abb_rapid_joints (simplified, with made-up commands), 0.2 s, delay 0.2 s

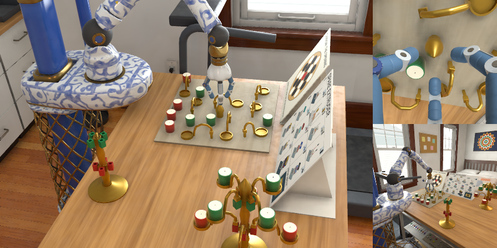R joints -29 43 -37 106 37 44 -14, 514 9 95, 0 0 -100, 97 -25 0, 47, tips 0 -32 146, 27 16 146, -27 16 146. Torso joints 575. Base. Camera 832 -1457 1050, -24 78 -58, 97 25 -6
MoveAbsJ [-29.4,43.1,-37.2,106.0,36.7,43.7,-13.7], v10, fine, tool0;
g_MoveTo 46.6;
Set_thumb [0.0,-31.5,146.5];
Set_index [27.0,15.6,146.4];
Set_middle [-27.0,15.6,146.1];
Set_torso [574.6];
Set_base [0.0,0.0,0.0];

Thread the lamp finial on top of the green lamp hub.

MoveAbsJ [-25.9,48.1,-32.5,106.0,40.3,38.2,-16.7], v150, fine, tool0;
g_MoveTo 47.1;
Set_thumb [0.0,-31.2,146.6];
Set_index [26.9,15.9,146.3];
Set_middle [-27.3,15.9,146.2];
